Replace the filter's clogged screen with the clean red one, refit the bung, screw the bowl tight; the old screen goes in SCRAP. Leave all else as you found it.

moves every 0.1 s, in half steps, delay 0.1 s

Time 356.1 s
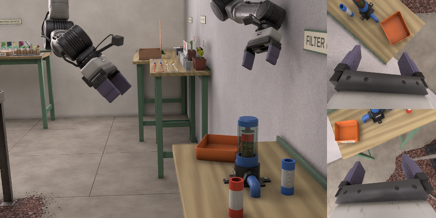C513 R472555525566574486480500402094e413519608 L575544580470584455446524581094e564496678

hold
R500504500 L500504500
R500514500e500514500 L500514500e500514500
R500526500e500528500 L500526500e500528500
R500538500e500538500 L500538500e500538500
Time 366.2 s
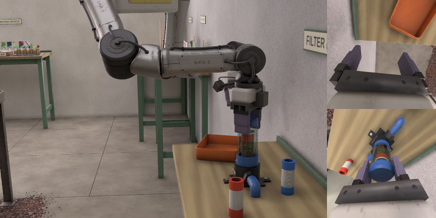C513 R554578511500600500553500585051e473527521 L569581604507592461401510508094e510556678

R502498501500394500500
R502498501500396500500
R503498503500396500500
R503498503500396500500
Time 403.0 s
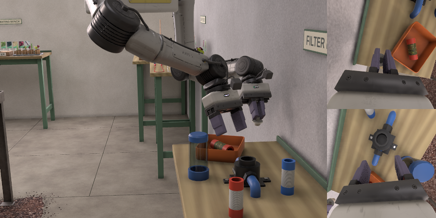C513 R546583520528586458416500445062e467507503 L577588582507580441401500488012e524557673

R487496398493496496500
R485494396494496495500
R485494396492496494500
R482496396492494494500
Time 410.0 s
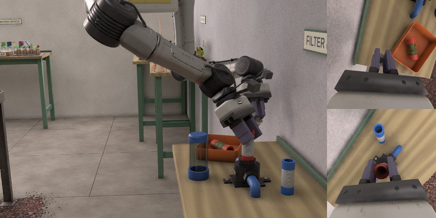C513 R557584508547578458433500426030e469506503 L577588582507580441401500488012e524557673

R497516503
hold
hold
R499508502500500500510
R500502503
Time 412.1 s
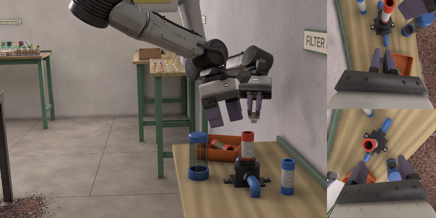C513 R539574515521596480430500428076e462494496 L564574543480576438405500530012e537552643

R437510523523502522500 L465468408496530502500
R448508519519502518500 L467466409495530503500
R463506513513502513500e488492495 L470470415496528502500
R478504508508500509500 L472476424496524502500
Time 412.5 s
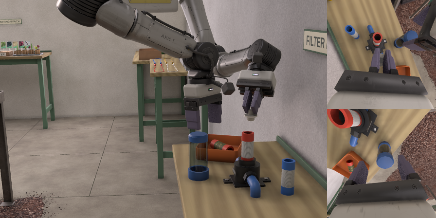C513 R525576519504600496429500430076e456493494 L557567523465574442414500551012e543543625

R490502502 L479494444496518502500
L487514463497512500500
L494526482500506500500
L498524493
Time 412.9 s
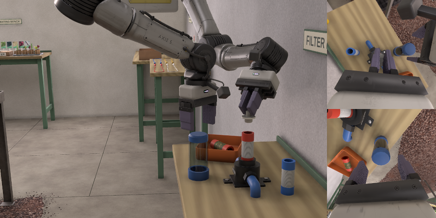C513 R522577520500600500429500430076e455492494 L552566509456572446423500564012e545534611

L500514500
hold
L502502501
hold
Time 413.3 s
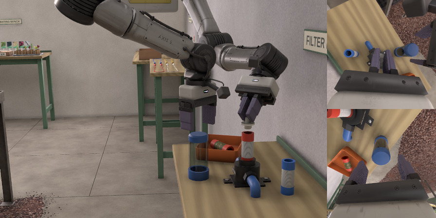C513 R522577520500600500429500430076e455492494 L552569509456572447423500564012e545533610

R500502500502500501494
R502512501 L500506500
R502526501500502500500 L500514500
R500544503 L500518500
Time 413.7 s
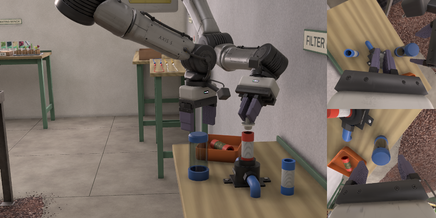C513 R523578520500600500428500430075e456493494 L552570509456572447423500564012e545533610

R500556500 L499520502
R500550500 L499518502
R500534500500500500470 L500518503
R500516500 L500520503
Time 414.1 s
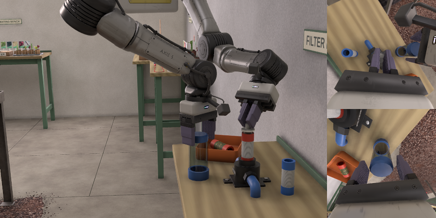C513 R523588520500600500428500431070e458499497 L552573509456572447423500564012e545533610

R500504500 L499520504
L499524504
L498528506
L499530507
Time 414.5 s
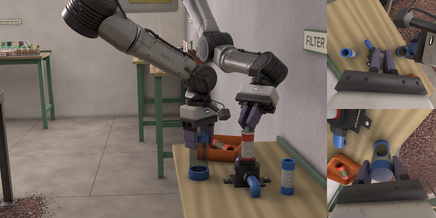C513 R523590520500600500428500431052e458500497 L552575509456572447423500564012e545532610

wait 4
R497500503
hold
hold
hold
L498534509
L498538509
L498540509
hold
hold
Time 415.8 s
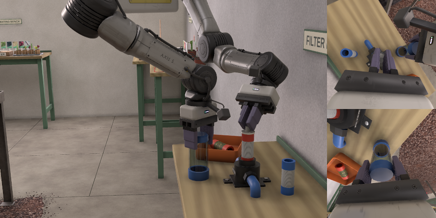C513 R523590520500600500428500431052e458500497 L552575508455572446423500564012e545533610

L499520504501500498510
L500506500500500500500
L500502500
hold
hold
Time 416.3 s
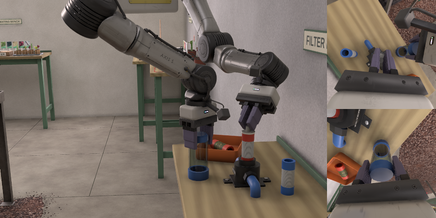C513 R522590521500600500428500431052e458500497 L552575508455571447423499564014e545532609

hold
R500500500
R500498500 L500496500500500500508e507500504
R500490500500498500500 L500488500
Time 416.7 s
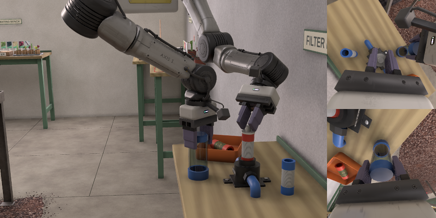C513 R522590521500600500428500431052e458500497 L552575508455571447423500564026e545532609

R500478500500494500500 L502476501500500500540
R500456500500490500500 L502462504500498500500
R500434500500488500500 L505456512501496498500
R504416498500484500500 L513474532501490498500
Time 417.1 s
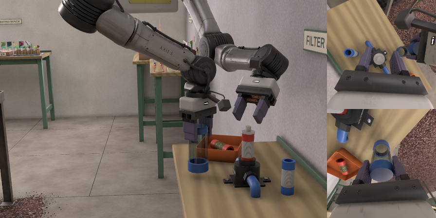C513 R522583521500600500432500427052e457497496 L552568509456572446423500563052e546533611

R508404496500480500500 L519498552501482498500
R519404495500478500500e503442484 L526520574504476498500
R535410490500476500500e522444490 L532530589504472498500
R558422484500474500500 L537532596504468498500
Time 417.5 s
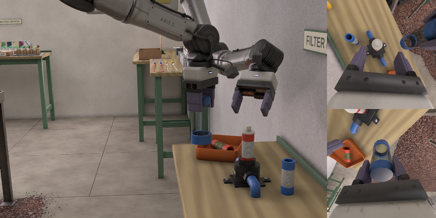C513 R525563520500600500444500417052e455486492 L557568522465574442414500551070e544542622

R572438480502472501500 L537534599504468498500
R583452476502472501500 L534534599505468497500
R584464474500474500500 L535534598507468498500e475530589
R576480478498478499500 L535532598506468500500
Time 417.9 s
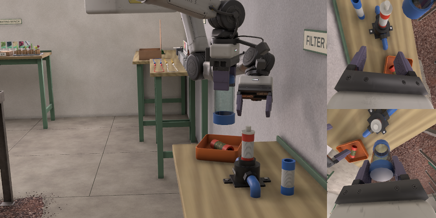C513 R542550515500600501462500407052e466478492 L564575544482576438404500529070e538552643

R559498482498480499500 L537532599506470500500
R537526490498480499500 L534534599506470500500
R521550494500482500500 L533534598506468500500
R508564496500484500500 L531530591506470500500e470506566
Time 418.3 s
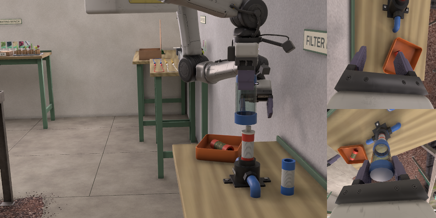C513 R553552512500600500477500403052e476478496 L572582566496579438400500505070e531556660

R501568498498484499500 L528526578503476500500
R500568500498486499500 L520518554503482500500
R500564500500486500500 L511512533503488500500
R500548497500490500500e511522512 L505506512
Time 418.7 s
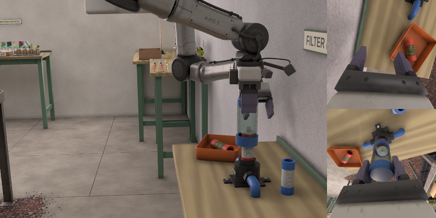C513 R554566512500600500488500401052e479487499 L577587581507580441401500489070e525557672

R501530498500494500500e509510508
R500514500 L501500498
hold
hold
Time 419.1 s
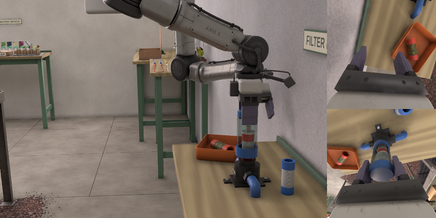C513 R554572512500600500493500400052e481490501 L578587582508580441401500487070e524557673

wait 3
R501500498
hold
R501500498
hold
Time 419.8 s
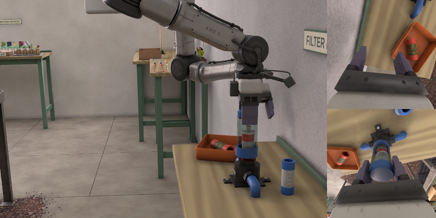C513 R554572511500600500492500400052e481490501 L578587582508580441401500488070e524557673

hold
hold
R499504502498500496500
R495508503495500493500
R493510502495500493500
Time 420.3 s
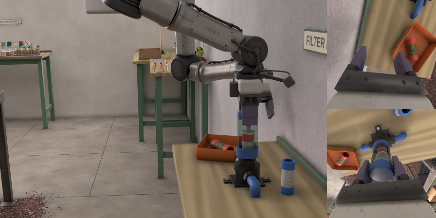C513 R554573511502600499492499400052e481490501 L578587582508580441401500488070e524557673

R496508502
R499506502498500499500
R500504500
R501504498
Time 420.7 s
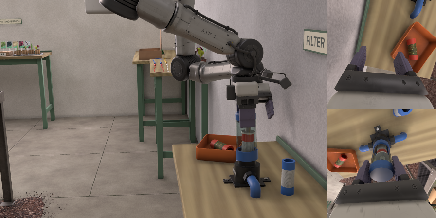C513 R553574512504600497492497400052e479491500 L578587582507580441401500488070e524557673

R504504495
R505504497503500503500
R504502498503500505500
R504502498503500505500
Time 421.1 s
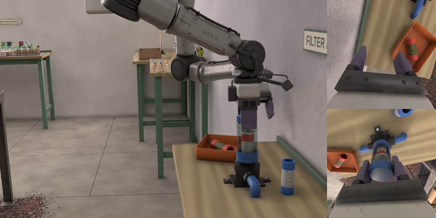C513 R554575511502600498493499400052e481492501 L578587582508580441401500488070e524557673

R504504498
R501504498502500501500
hold
hold
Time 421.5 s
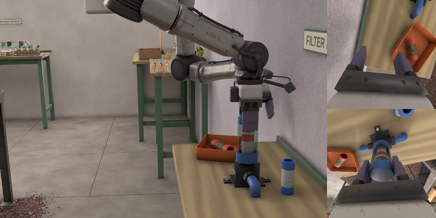C513 R554576511500600500492500400052e482492502 L577587582507580441401500488070e524557673

R500500500502544501500
R500500500502588501500
R500500500502602501500e499506502
R500500500502602501500
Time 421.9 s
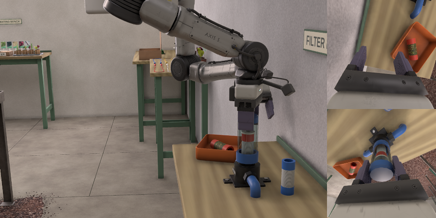C513 R554576511500600500453500412052e481493502 L578588582507580441401500488070e524557673

R499500502502604501500
R500500503502604501500
R502500501503604500500e496508502
R502500501503604500500
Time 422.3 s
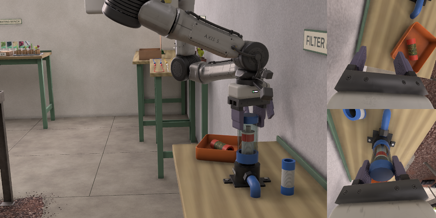C513 R554576511500600500404500471052e480496502 L577587582507580441401500488070e524557673

R502500501503604500500
R502500501501604498500
R502500501501604498500e496510502
R502500501501604498500
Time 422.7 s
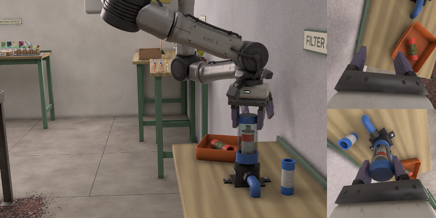C513 R554576511500600500417500555052e479498503 L577587582507580441401500488070e524557673

R503500503501604498500
R504500501501604498500
R504500501501604498500e497512503
R503500500500604497500
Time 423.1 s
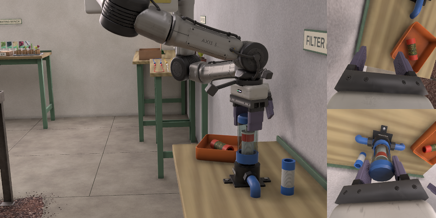C513 R554576511500600500470500595052e478501504 L577588582507580441401500488070e524557673

R503500500498604499500
R503500500498604499500
R503500500498604499500e496512505
R504500498498604499500
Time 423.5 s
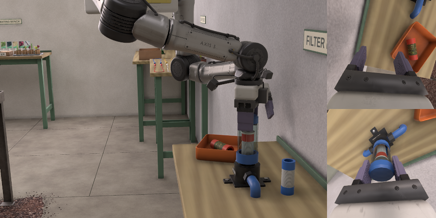C513 R554576511500600500547500589052e476504505 L577588582507580441401500488070e524557673

R504500498498602499500
R504500498498604499500
R503500497500604500500e498514506
R503500497499604502500
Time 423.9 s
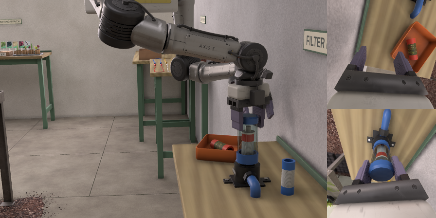C513 R554576511500600500595500530052e475507506 L577588582507580441401500488070e524557673

R501500498499604502500
R501500498499604502500
R501500498499604502500e499516510
R501500498499604502500
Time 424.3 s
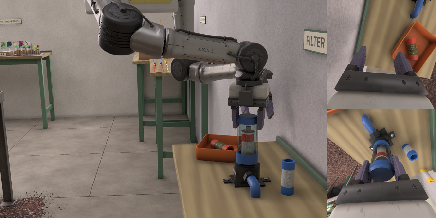C513 R554576511500600500589500455052e474511508 L577588582507580441401500488070e524557673

R501500498499604502500
R501502498499596502510e498516512
R500500497499562502500
hold
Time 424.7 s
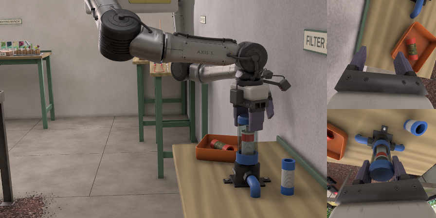C513 R554576511500600500537500407052e474515510 L577588582507580441401500488070e524557673

R500500500
hold
hold
hold
